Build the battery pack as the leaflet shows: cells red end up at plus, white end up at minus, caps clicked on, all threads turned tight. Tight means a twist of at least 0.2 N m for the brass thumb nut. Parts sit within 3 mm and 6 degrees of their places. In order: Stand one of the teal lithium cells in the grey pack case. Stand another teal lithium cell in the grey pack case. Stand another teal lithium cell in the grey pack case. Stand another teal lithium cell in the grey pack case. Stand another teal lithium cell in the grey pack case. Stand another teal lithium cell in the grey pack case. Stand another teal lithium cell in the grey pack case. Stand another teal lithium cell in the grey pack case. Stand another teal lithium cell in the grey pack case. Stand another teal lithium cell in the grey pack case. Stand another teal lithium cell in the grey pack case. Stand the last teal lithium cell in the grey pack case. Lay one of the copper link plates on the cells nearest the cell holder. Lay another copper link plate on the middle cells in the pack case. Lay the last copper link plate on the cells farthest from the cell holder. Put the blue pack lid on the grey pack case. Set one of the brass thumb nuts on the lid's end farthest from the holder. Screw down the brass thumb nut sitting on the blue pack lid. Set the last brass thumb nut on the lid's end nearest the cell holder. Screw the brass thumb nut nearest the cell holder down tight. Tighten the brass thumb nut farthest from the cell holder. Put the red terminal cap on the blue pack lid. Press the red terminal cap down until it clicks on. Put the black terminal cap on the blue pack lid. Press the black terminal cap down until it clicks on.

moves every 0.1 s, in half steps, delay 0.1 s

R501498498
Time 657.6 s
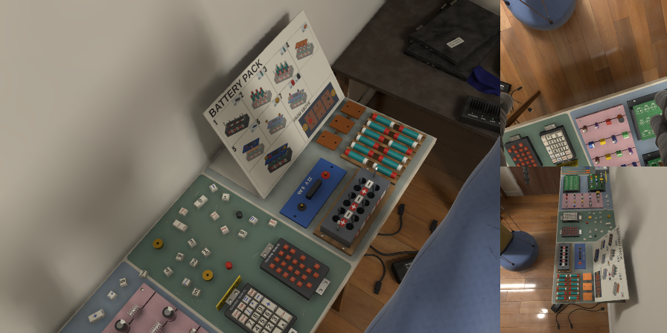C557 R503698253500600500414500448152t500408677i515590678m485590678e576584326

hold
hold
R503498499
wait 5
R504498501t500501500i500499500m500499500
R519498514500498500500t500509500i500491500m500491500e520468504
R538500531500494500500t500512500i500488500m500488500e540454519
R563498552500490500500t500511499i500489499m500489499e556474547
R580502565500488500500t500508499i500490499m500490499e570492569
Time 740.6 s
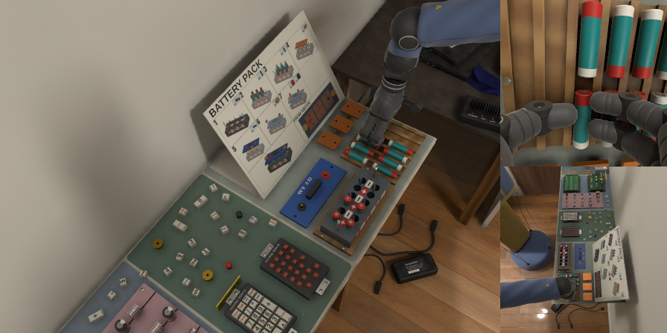C557 R565768445490599486442483420011t500482659i515515660m485515661e658633409

Rt500506497i500496498m500496498
Rt500506497
Rt500507497i500495498m500495498
R499496496
R499494496
R499478497
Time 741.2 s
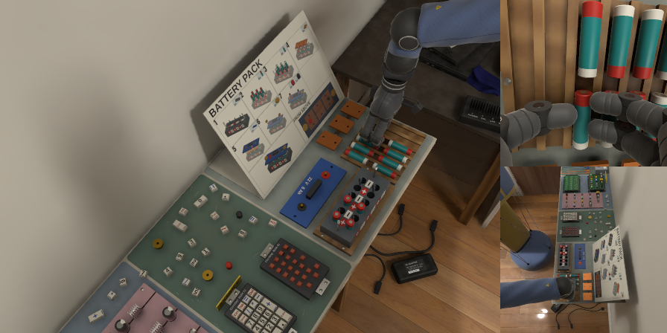C557 R565768445490599486442483420011t500482659i515515660m485515660e658633409

R499454497498500499500
R499442491490506499500
R498448480480516498500
R496460472466526495500
R496470467455532496500e467518506
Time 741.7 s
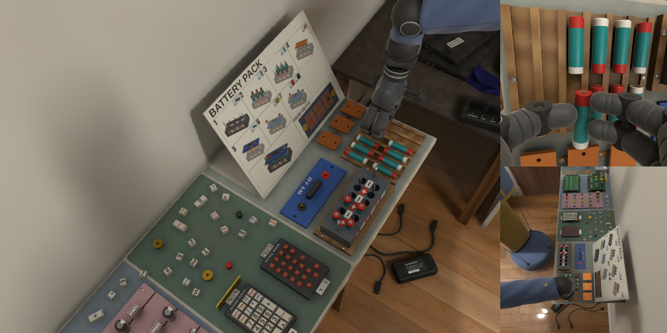C557 R565757442490597477436475428011t500482659i515515660m485515661e658630409

R498478461449536496500e465526505
R498478460447538496500e464524501
R499478458446540493500e461516504
R499478456446540493500e472524502
R499482456447538496500e487534500
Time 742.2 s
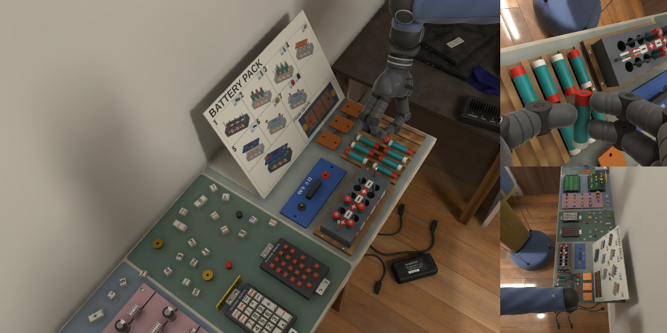C557 R564751431479577440415455473011t500482659i515515660m485515661e653634410

R502488454445540495500e504546499
R502490454445540495500e523560495
R501492452444540497500e550576489
R500494454448538498500e569586480
R502498454451536497500e583592472
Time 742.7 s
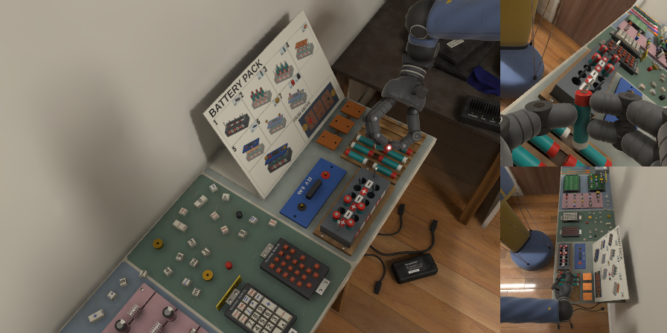C557 R563747419455543421413460528011t500482659i515515660m485515661e667651407

R501498458455534496500e591592464
R501498463461530498500e592588456
R500498466465526499500e582584453
R500500468467526498500e580584448
R499500470469526498500e580584441
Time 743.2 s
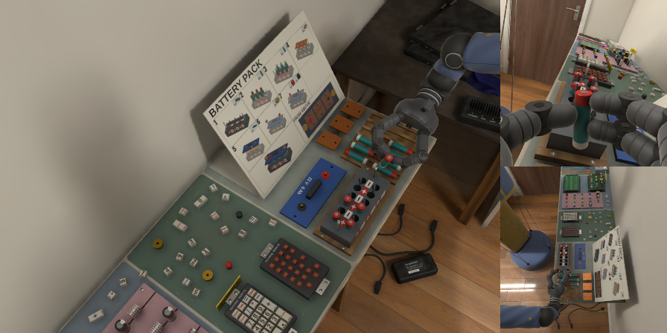C557 R563745410436516425424481562011t500482659i515515660m485515661e691673396

R501498471469526498500e579578437
R500502473471522499500e564572437
R499506477479518500500
R495510484487512500500
hold
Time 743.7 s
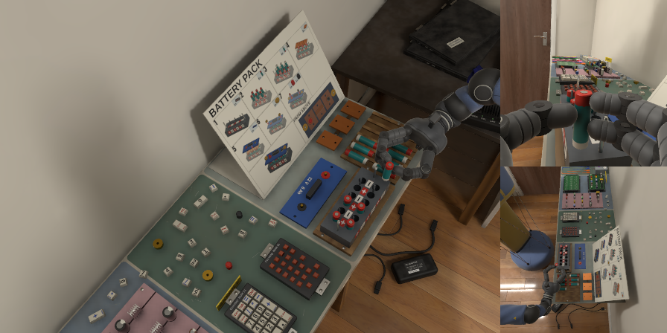C557 R563746404423501436436499577011t500482659i515515660m485515661e706689382

hold
hold
hold
R499504496
R499512497
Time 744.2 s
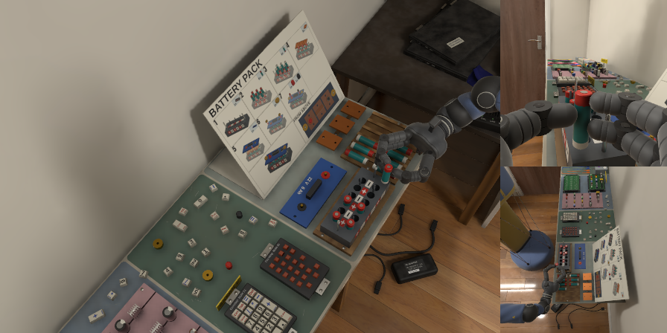C557 R562747404422500437437500578011t500482659i515515660m485515661e706690382

R497512497
R497506497
R499502496
hold
hold
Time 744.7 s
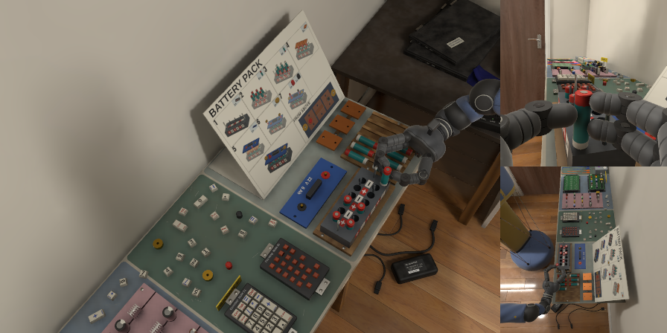C557 R562750404422500437437500578011t500482659i515515660m485515661e705691382

hold
Rt500503498i500497499m500497499
Rt500499500i500499500m500499500
Rt500498500i500502500m500502500
Rt500497500i500503500m500503500
Rt500495500i500506500m500507500
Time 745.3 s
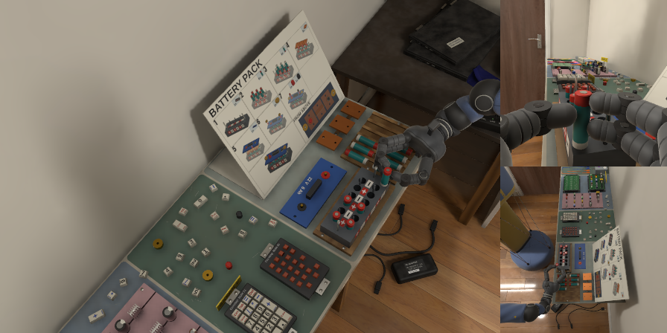C557 R562749404422500437437500578011t500481659i515515660m485515661e705691382

Ri500506500
hold
hold
hold
hold
R500494500504496499500
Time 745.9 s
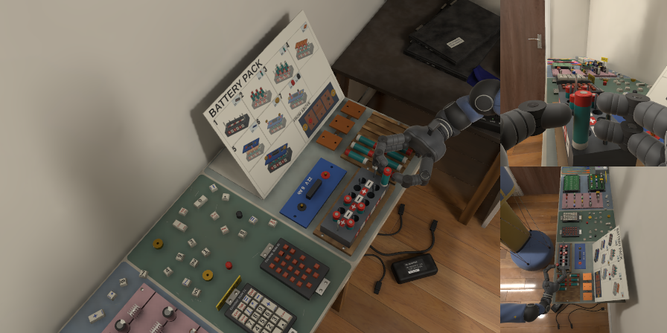C557 R562749404422500437437500578023t500477659i515522660m485522661e705691382

R504490506513490500500
R505488510521484500500
R501490509527480500500e444430558
R499488508532476500500e431428558
R498488506535472501500e420424559
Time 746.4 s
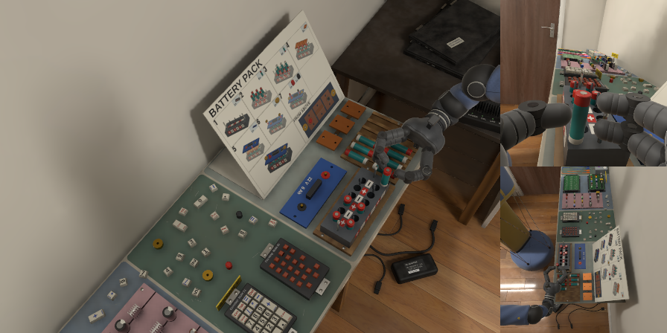C557 R563748406430511429428487568023t500477659i515522660m485522661e695676393

R494486504540468500500e410418559
R492484504544464499500e406416552
R493482502549462499500e411412549
R494482498551460499500e421402542
R493482496551458499500e432398529
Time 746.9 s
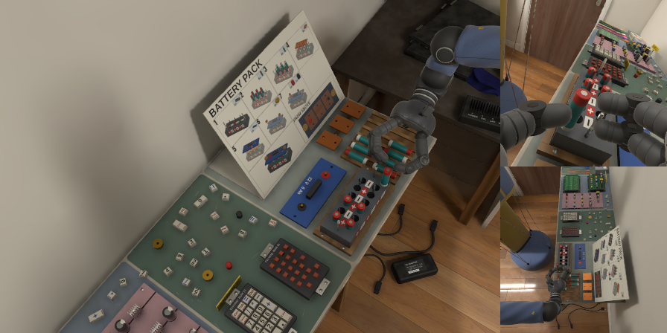C557 R563746407453540421413464534023t500477659i515522660m485522661e676655404

R492482493554456501500e442400523
R491484489559454500500
R492486487561454501500
R492490485561454501500
R495492484559454500500
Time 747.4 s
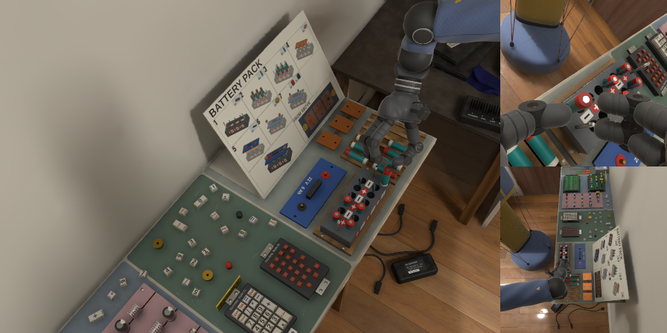C557 R562744406479574436411459481023t500476659i515522660m485522661e668635408

R497496484558456502500
R499502485558458502500
R499504485552460502500
R498508487544466501500
R499512489534476500500
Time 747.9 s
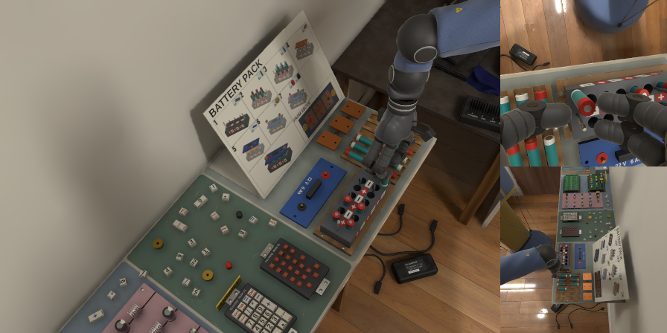C557 R562746403496598482433484427023t500476659i515522660m485522661e665619408

R501516492521486500500
R500514494510494501500
R499506496
hold
hold
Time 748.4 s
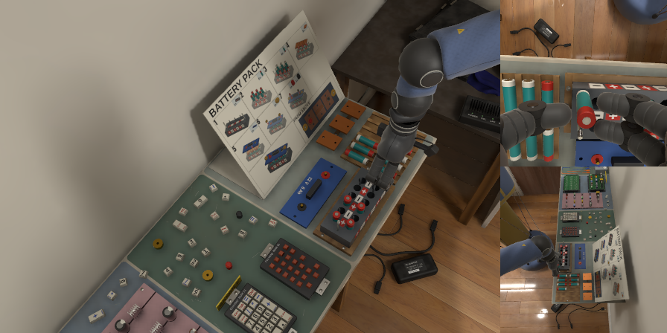C557 R562749403496600495441494420023t500476659i515522660m485522661e664619408

Rt500505500i500497500m500497500
Rt500507500i500495500m500494500
Ri500495500
Rt500504499i500495499m500494499
Rt500503499i500495499m500494499
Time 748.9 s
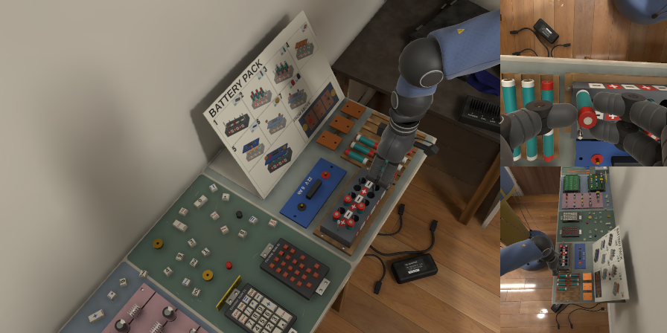C557 R562749403496600495441494420012t500483659i515518660m485517661e664619408

Ri500495500m500494500
Rt500498500i500495500m500500499
Rt500500499i500501500m500499499
Rt500503498i500500499m500498498
Rt500505497i500499498m500496498
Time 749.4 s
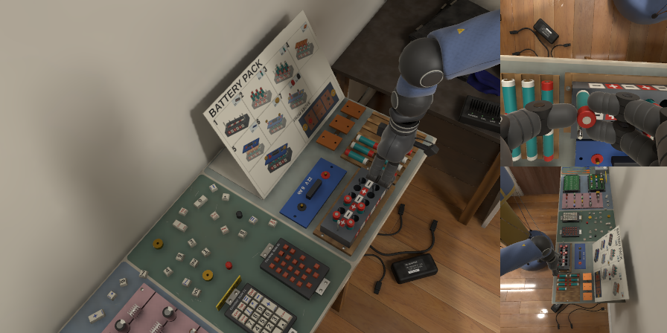C557 R562749403496600495441494420008t500483658i515514660m485514660e664619408

Rt500504498
R499496497i500497499m500496499
R499492497
R499474497t500504499
R499452497501498498500m500496498
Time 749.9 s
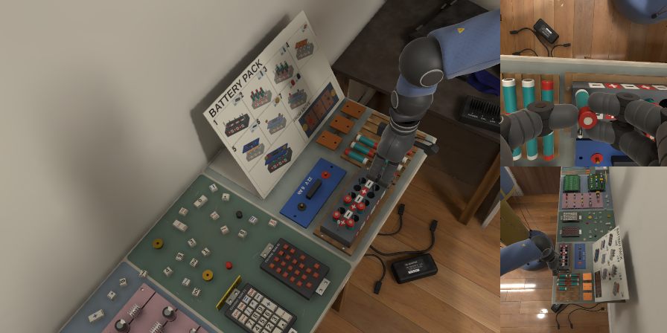C557 R562747403496600495441494420006t500484658i515513659m485513660e664618408

R495440496501492498500
R490440493500486500500t500505498i500497499m500495498
R484458491498472499500i500496498
R476480490498456499500t500505497m500494497
R466496489498442499500
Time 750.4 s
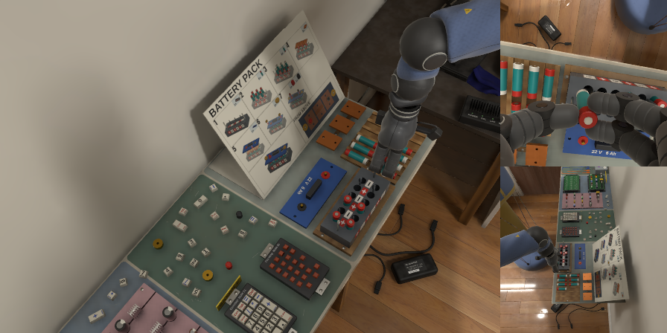C557 R559736402498600494460493409005t500485658i515513659m485513660e661611407

R461498490498436499500e446484504
R456498494498436499500e438482503
R453498497500438500500e436486503
R456502499499446502500e445492501
R465508499499456502500
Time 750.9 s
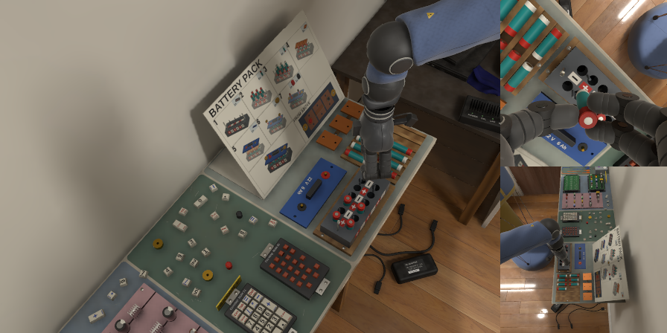C557 R549736401502600492512492401005t500485658i515512659m485513660e648607408

R479526500500472500500
R490546499500486500500
R496548499
R499536497
R499516497
